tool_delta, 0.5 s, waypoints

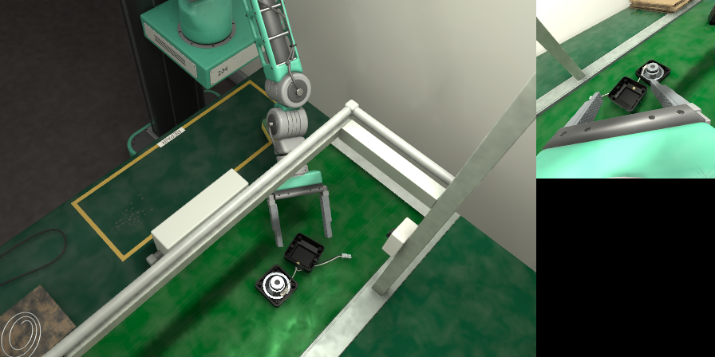R 134 949 438, 18 57 -80, -98 0 -22, 104. Camera 1767, 5 85 53, 100 -6 0

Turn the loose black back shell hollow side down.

R482501531500500500500
